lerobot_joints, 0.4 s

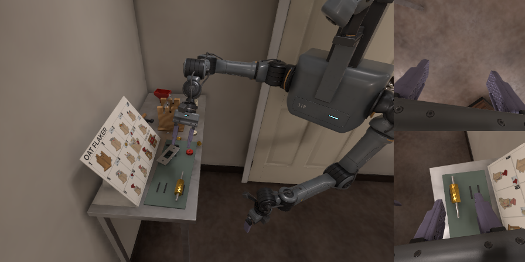R joints 94 62 -75 99 -73 -5 -93, 610 -327 1071, 55 22 -81, 57 -80 17, 48. L joints 14 -9 -25 76 -23 -90 122, 461 -10 656, 2 -4 -100, -95 30 -3, 94. Torso joints 353. Base. Camera 1025 130 1623, -58 -52 -63, -67 74 0
{"right_j1.pos": 93.7, "right_j2.pos": 62.4, "right_j3.pos": -75.2, "right_j4.pos": 98.7, "right_j5.pos": -72.5, "right_j6.pos": -4.6, "right_j7.pos": -92.6, "right_grip.pos": 51, "left_j1.pos": 14.3, "left_j2.pos": -8.6, "left_j3.pos": -24.6, "left_j4.pos": 75.8, "left_j5.pos": -23.5, "left_j6.pos": -90.2, "left_j7.pos": 121.8, "left_grip.pos": 100, "t1.pos": 353.0, "forward.pos": 0.0, "left.pos": 0.0, "turn_left.pos": 0.0}

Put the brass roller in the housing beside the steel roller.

{"right_j1.pos": 82.7, "right_j2.pos": 60.8, "right_j3.pos": -78.4, "right_j4.pos": 97.4, "right_j5.pos": -59.3, "right_j6.pos": -11.1, "right_j7.pos": -96.5, "right_grip.pos": 51, "left_j1.pos": 14.3, "left_j2.pos": -8.6, "left_j3.pos": -24.5, "left_j4.pos": 75.7, "left_j5.pos": -23.5, "left_j6.pos": -90.2, "left_j7.pos": 121.7, "left_grip.pos": 100, "t1.pos": 353.0, "forward.pos": 0.0, "left.pos": 0.0, "turn_left.pos": 0.0}
